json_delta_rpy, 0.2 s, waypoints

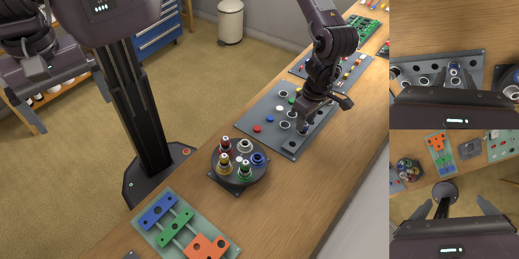R 394 -205 1258, 0 0 -100, 0 -100 0, 110. L 505 354 921, -1 0 -100, 4 -100 0, 38. Base. Camera 813 -184 1581, -58 29 -76, 55 83 -10

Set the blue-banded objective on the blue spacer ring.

{"right": {"position": {"x": 0.2, "y": 0.3, "z": 0.0}}, "left": {"position": {"x": 0.3, "y": -0.1, "z": -16.9}, "rotation": {"roll": 0.0, "pitch": -0.1, "yaw": 0.0}}}
